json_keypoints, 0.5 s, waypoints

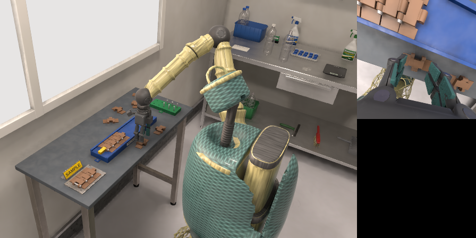R 519 -79 57, 0 0 -100, 10 -99 0, 56. Base. Camera -268 1087 1100, 38 -75 -55, -86 -50 9
{"arm": {"points": [518.8, -79.8, 176.6, 515.6, -41.7, 56.7, 523.3, -116.9, 56.4]}, "base": [0.0, 0.0, 0.000]}

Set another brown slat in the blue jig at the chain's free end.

{"arm": {"points": [519.4, -78.9, 167.0, 516.0, -41.1, 47.0, 523.7, -116.4, 46.9]}}
